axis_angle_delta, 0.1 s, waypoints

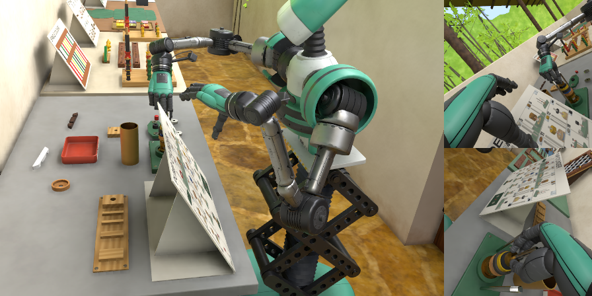R 477 -114 981, -1 0 -100, 7 100 0, 7, tips 15 37 123, 24 62 125, 6 57 123, -10 40 59, -21 40 54. L 411 206 1117, 31 -52 -80, -41 69 -60, 96, tips 15 12 123, 21 -106 124, 4 -106 125, -13 -107 122, -28 -104 102. Base. Camera 584 1169 1536, -20 -86 -46, -98 19 7

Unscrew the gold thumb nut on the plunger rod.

right position: -0.1 0.1 0.4; rotation: 0.00 0.01 -1.00 27.0; gripper: 1.0; thumb: 0.0 -0.2 0.1; index: -0.1 -0.2 0.0; middle: 0.0 0.3 0.1; ring: 0.0 0.1 -0.1; little: 0.0 0.1 0.0
left position: -0.1 0.0 0.1; rotation: -0.13 -0.93 -0.34 0.1
base: 0.0 0.0 0.0
